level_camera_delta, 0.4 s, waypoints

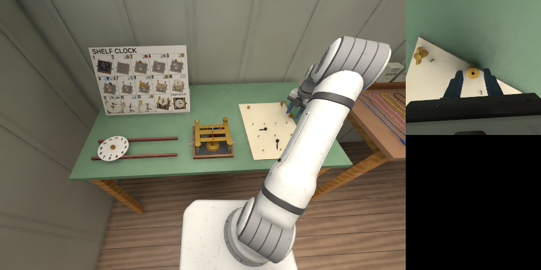R 462 598 592, 0 100 0, 62 0 -78, 38. Camera 625, 0 80 60, 100 0 0

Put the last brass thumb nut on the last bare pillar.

R500512500499500501500
